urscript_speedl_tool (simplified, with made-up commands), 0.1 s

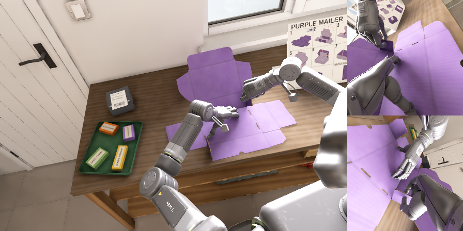R 238 707 665, -9 91 41, -98 0 -22, 0, tips 17 34 106, 19 53 108, 6 45 63, -10 43 56, -22 42 51. L 117 773 565, 2 100 2, -80 3 -59, 96, tips 15 37 106, 21 -130 107, 4 -129 108, -13 -131 104, -30 -124 85. Base. Camera 770, -11 75 65, 99 14 0

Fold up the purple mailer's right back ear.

right: speedl(in_tool([-0.024, -0.001, 0.001, 0.01, 0.02, 0.04]), a=5)
right: rq_move(211)
right: set_thumb([-0.006, -0.054, 0.004])
right: set_index([-0.011, 0.067, -0.004])
right: set_middle([0.000, -0.005, 0.025])
right: set_ring([0.000, -0.005, 0.015])
right: set_little([0.005, -0.015, 0.016])
left: speedl(in_tool([0.000, 0.000, 0.000, 0.00, 0.00, 0.00]), a=5)
left: rq_move(0)
left: set_thumb([0.000, 0.000, 0.000])
left: set_index([0.000, 0.000, 0.000])
left: set_middle([0.000, 0.000, 0.000])
left: set_ring([0.000, 0.000, 0.000])
left: set_little([0.000, 0.000, 0.000])
set_base([0.000, 0.000, 0.00])
